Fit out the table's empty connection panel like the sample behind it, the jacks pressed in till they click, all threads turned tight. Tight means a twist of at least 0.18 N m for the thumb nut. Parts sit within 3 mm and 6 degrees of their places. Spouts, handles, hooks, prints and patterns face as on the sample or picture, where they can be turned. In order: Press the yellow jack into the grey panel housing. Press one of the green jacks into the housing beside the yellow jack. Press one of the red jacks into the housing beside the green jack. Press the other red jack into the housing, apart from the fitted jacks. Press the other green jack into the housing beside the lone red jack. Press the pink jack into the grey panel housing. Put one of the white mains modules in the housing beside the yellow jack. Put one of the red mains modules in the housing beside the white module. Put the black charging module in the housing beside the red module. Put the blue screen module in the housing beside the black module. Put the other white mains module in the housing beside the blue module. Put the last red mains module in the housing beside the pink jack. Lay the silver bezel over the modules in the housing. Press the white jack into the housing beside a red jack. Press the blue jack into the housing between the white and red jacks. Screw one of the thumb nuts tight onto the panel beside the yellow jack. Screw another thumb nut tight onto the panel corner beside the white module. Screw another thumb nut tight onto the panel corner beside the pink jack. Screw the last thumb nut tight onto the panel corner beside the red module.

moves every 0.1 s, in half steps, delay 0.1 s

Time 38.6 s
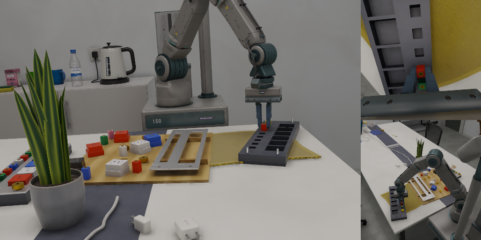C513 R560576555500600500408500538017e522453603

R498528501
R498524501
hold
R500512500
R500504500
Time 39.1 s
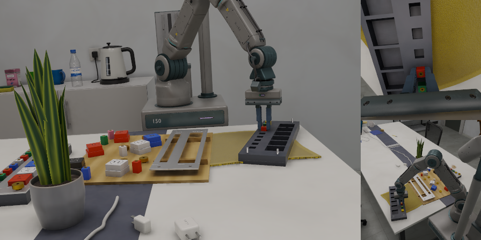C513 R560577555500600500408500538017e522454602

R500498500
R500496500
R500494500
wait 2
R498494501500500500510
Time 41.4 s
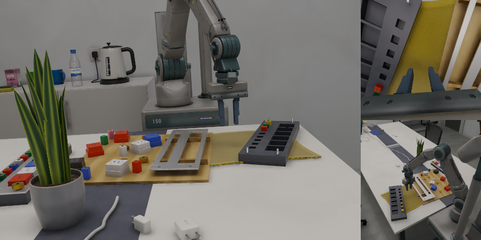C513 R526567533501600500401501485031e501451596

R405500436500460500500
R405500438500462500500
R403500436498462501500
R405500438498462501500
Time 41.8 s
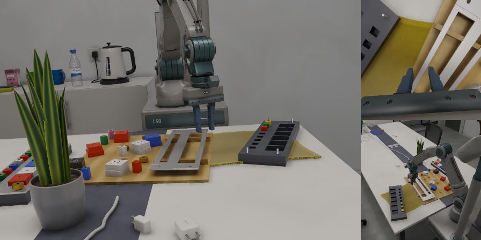C513 R507567520500600501409501458031e490455588

R405500436498462501500
R405500436500462500500
R405502438500462500500
R405508438500462500500
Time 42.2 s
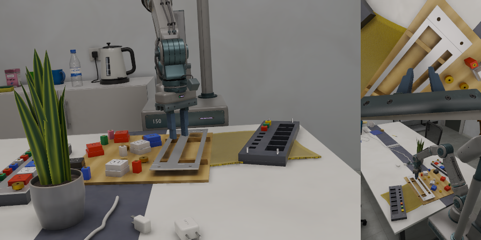C513 R487567507500600501424501436031e479461582

R407514437498462501500
R410520440498464501500
R421522448498466501500
R436522460500474500500
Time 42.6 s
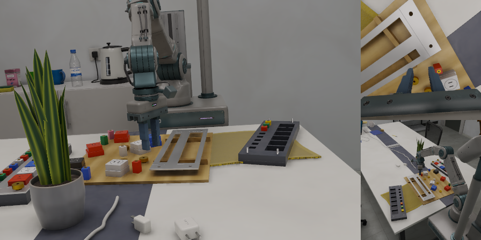C513 R469570495500600500443500418031e468471574

R456518471500482500500
R479510483498490501500
hold
R500498500
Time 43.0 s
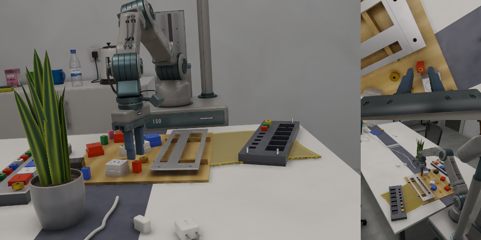C513 R461573489500600500453500412031e463479570

hold
R500502500
R501514502
R501526502
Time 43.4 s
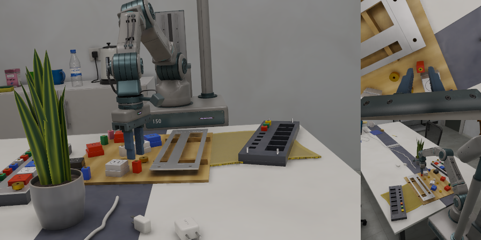C513 R461573489500600500453500412031e463479570

R501528502
R500520500
R501512502
hold
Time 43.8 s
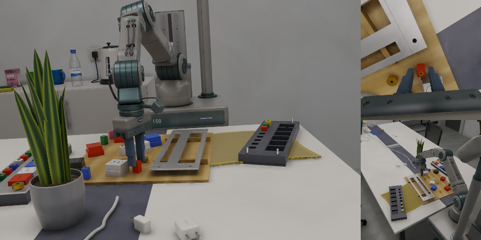C513 R461578490500600500453500412031e463481569

R500500500
R500498500500500500469
hold
hold
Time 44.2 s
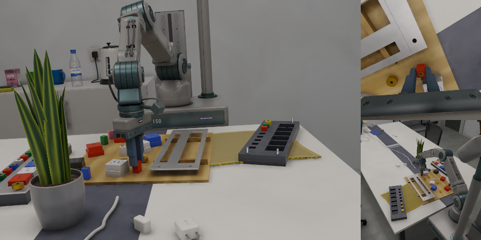C513 R461578490500600500453500412017e463481569

hold
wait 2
R500464500
R505430503500502500500
R535420515500512500500
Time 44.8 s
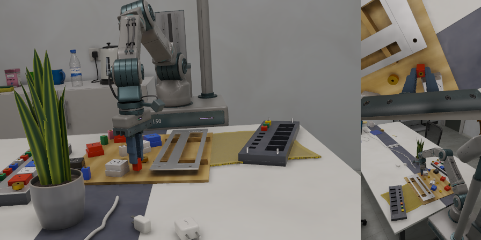C513 R461574490500600500453500412017e463480570

R569440530502524499500
R595466541502538499500
R605484547500548500500
R607498548500552500500
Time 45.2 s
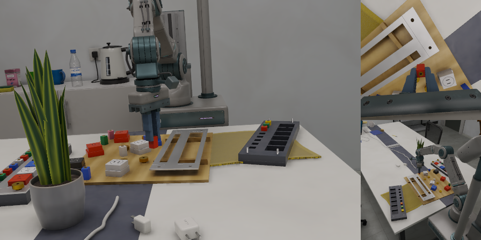C513 R475563496500600500436500423017e469470575

R607500546500552500500
R605500547502554499500
R605500547502554499500
R607500548500552500500
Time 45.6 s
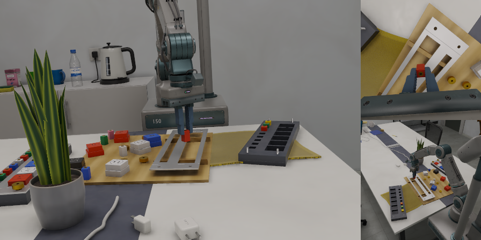C513 R497563506500600500412500452017e483462581

R605500547500552500500
R607500548500552500500
R605502547500554500500
R607504546500554500500
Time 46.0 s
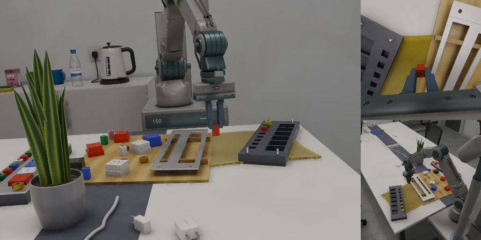C513 R519563515500600500401500487017e496458586

R605506547499552498500
R600508544501550498500
R589510541500546500500
R571510532500538500500
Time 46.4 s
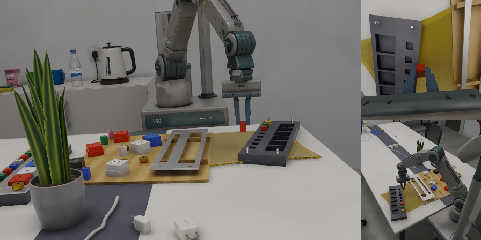C513 R539565525500600500403500523017e508456591

R552510522500526500500
R526504511499514498500
R509502504
hold
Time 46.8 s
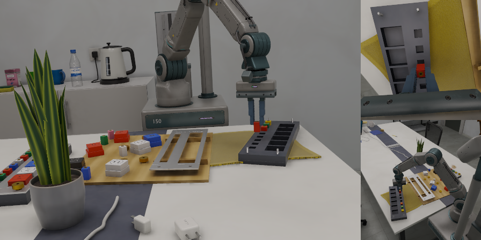C513 R549566529500600499408500539017e515457593

hold
R500514500
R498528501
R498532501
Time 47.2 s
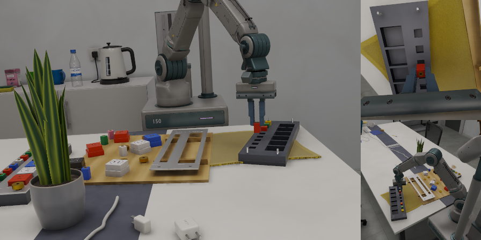C513 R549568529500600499408500538017e515457593

R499526498
R500522500
R500522500
R500514500
